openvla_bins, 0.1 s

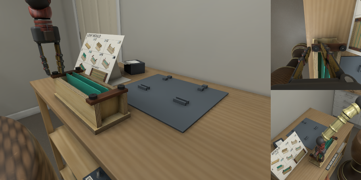R -364 -92 687, 1 92 40, 71 -29 64, 42. Base. Camera 325, -1 -92 -40

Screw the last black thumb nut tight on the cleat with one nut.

128 124 126 128 128 128 81 128 128 128
